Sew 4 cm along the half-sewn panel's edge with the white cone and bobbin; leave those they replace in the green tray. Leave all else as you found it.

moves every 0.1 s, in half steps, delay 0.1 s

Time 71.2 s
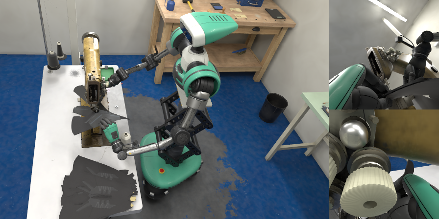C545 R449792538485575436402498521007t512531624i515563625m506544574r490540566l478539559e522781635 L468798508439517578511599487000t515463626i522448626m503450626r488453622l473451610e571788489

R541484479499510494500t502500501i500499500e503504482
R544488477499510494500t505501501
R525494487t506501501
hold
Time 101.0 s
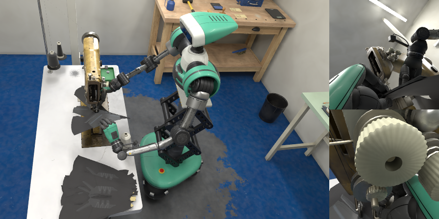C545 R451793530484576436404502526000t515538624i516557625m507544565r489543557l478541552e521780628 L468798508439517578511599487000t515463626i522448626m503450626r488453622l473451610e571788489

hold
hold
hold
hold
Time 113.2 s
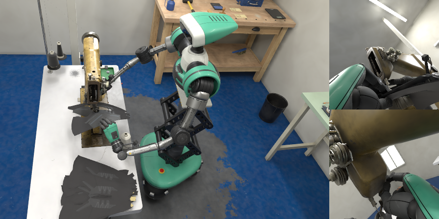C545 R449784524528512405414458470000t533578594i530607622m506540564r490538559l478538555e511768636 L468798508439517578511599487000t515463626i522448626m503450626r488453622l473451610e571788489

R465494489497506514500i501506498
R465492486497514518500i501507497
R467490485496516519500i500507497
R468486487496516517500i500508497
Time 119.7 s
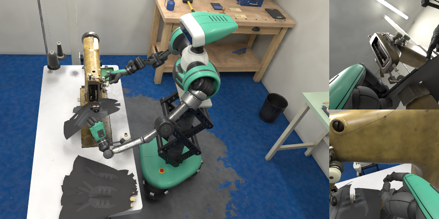C545 R468780559476570433406500533000t533578594i528610621m506540564r490538559l478537554e534787652 L450798508439517578511599487000t515463626i522448626m503451626r488453622l473451610e547778493

hold
hold
hold
hold
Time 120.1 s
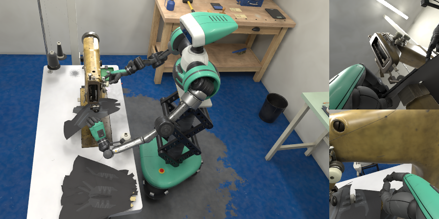C545 R468780558477570433406500533000t533578594i528610621m506540564r490538559l478537554e533787652 L450798508439517578511599487000t515463626i522448626m503451626r488453622l473451610e547778493

hold
hold
Rt500497504i500500501m500500502
Rt498479520i497499502m500497514r500498506l501500502
Rt492451531i495497503m499516546r500500531l502496518
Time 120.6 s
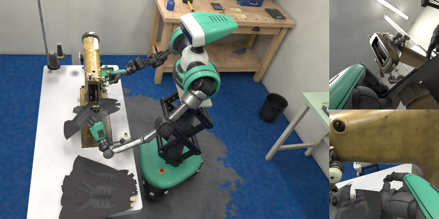C545 R468780558477570433406500533000t533577595i529610621m506540564r490538559l478537554e533787652 L450798508439517578511599487000t515463626i522448626m503451626r488453622l473451610e547778493

Rt486426526i493496502m499544557r498535560l499511545
Rt486435511m499565543r497561555l493546551
Rt489455498m499552517r498567529l492566530
Rt494478495l496555504
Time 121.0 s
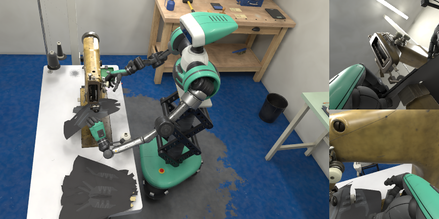C545 R468780558477570433406500533067t521510628i522606624m504577624r488564618l477547599e533787652 L450798508439517578511599487000t515463626i522448626m503451626r488453622l473451610e547778493

Rm500510499r500518498l500525494
Rl501508497
Rl500503499
R509508514500504500500m500501500 Lt502482494i499511496m501503498r500499500l499499500
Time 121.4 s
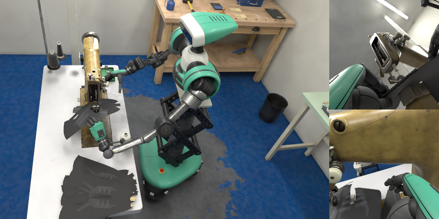C545 R468780558477570433406500533096t515488623i521606624m504605625r488606622l473601604e533787652 L450798508439517578511599487000t515463626i522448626m503451626r488453622l473451610e547778493

R524528546500514500500l499503499 Lt501494497i500499500m501494500r499492500l498492501
R538544573500524500500 Lt500508499i499486500m501484501r499481501l498479501
R547552582500526500500e568508563 Lt500515499i499481500m501481500r500479501l500478500
R548552576500528500500e568504559 Lt500517499i499481499m500484499r501487500l501486499
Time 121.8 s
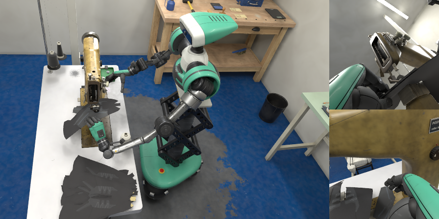C545 R472785566471570435409500541096t515488623i521606624m504606625r487607622l472603603e540789658 L450798508440517578511599487004t515463625i522444627m504444626r487445622l471443611e547778493

R550552568498530501500e570504548 L502498499t500510500i500490499m500491499r501491499l502494499
R551552555497532502500e571508531 L505500492t500503500i500498499l501496499
R552552545498534504500e570510517 L511500484
R553552540496536505500e565510506 L522498475
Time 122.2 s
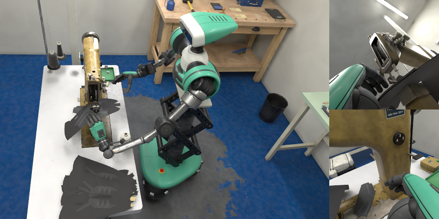C545 R481795581457569442419500559096t515488623i521606624m504606625r487607622l472603603e555790668 L451798508440517578511599487036t515479624i521428625m504428625r488429622l472428610e548779493

R555552539496538505500e564508500 L530498465
R556552536494538506500e562508497 L537500461
R555550534494538506500e560506493 L541496460
R546544528495530503500e545506493 L553494460
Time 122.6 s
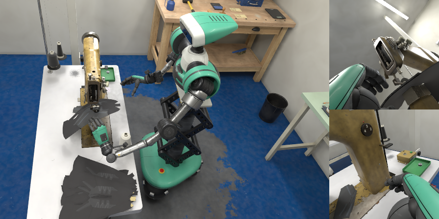C545 R492806589441566453437499578096t515488623i521606624m504606625r487607622l472603603e568791669 L456797501439517578511599487035t515478624i521428625m504428625r488427622l472425609e552779489

R526524515498516501500 L575484458
L594480462
L602478471
L604482489499496498500
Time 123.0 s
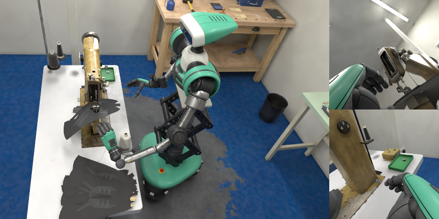C545 R497811593434564460448500586096t515488623i521606624m504606625r487607622l472603603e574792668 L470795492439518577511598486035t515478624i521428625m504428625r488427622l472425609e568783483

Rl500501499 L604486515493486493500e652506494
L601490541487478487500e668494508
L600494558485474483500e669482524
L595504565484474482500e655472537
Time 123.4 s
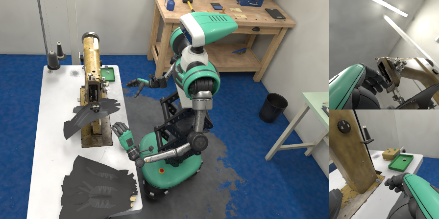C545 R497811593434564460448500585096t515488623i521606624m504606625r487607622l472602604e574792668 L490792493434525570518597482035t515478624i521428625m504428625r488427622l472425609e598784480

R501500502 L587520568487476482500
L579536566488478484500
L574552565489480486500
L559550553493486488500
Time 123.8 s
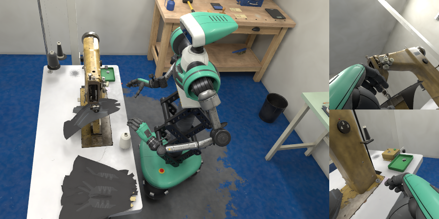C545 R498811593434564460448500585096t515488623i521606624m504606625r487607622l473601604e574792668 L509796505427541554533591476035t515478624i521428625m504428625r488427622l472425609e627778488

L532528529497494495500
hold
L497500499500500500500
hold
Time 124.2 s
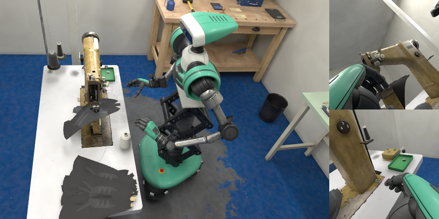C545 R498811593434564460448500585096t515488623i521606624m504606625r487607622l473601604e574792668 L517803512425547547539588475035t515478624i521428625m504428625r488427622l472425609e636775496

hold
hold
hold
hold
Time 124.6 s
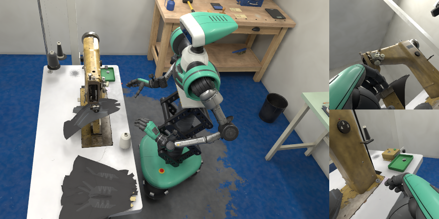C545 R498811593434564460448500585096t515488623i521606624m504606625r487607622l473601604e574792668 L516803512425547547540588475035t515478624i521428625m504428625r488427622l472425609e636775496

hold
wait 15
B500498500
B502490501
B504479503
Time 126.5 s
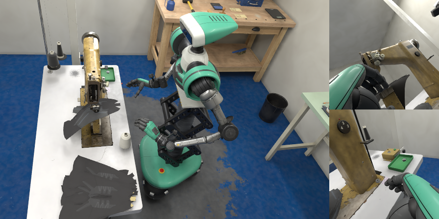C545 R497811593434564460448499585096t515488623i521606624m504606625r487607622l472602604e574792668 L516803512425547547540588475035t515478624i521428625m504428625r488427622l472425609e636775496

B506468504
L496498509 B507458505
B509449506
B511442507
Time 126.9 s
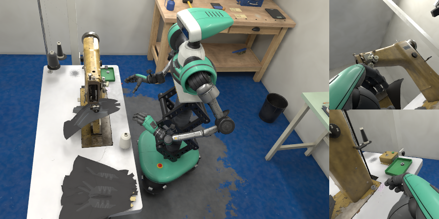C545 R492811605435564460447499585096t515488623i521606624m504606625r487607622l472602603e569792679 L512803524425547547540588476035t515478624i521428625m504428625r488427622l472425609e633775508

B512438508
B512435508
R498500501 B512434508
B512435508
